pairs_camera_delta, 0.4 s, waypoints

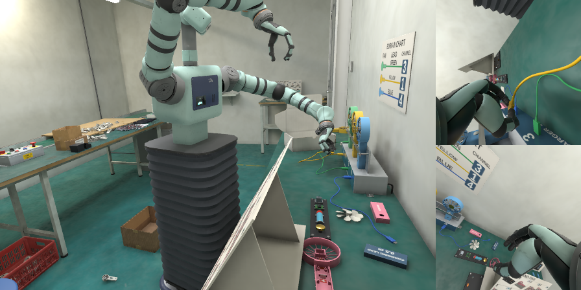R 201 -284 860, 6 96 27, 74 13 -66, 35, tips 12 15 104, 18 63 106, 4 63 105. L 502 39 1169, 44 87 -22, 75 -23 62, 3, tips 14 -28 91, 15 -48 92, 6 -38 53. Base. Camera 485, -7 -96 -27

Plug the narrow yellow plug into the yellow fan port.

R: position x=+0 y=+0 z=+0 rotation rx=+0.1 ry=+0.0 rz=+0.0 grip=-1 thumb thumb_x=+0 thumb_y=+0 thumb_z=+0 index index_x=+0 index_y=+0 index_z=+0 | L: position x=+67 y=-15 z=+21 rotation rx=+0.4 ry=-22.5 rz=-4.3 grip=-3 thumb thumb_x=+3 thumb_y=-19 thumb_z=-12 index index_x=+4 index_y=+17 index_z=-12 middle middle_x=+0 middle_y=+0 middle_z=+0 | base forward=+0 left=+0 turn_left=+0.0
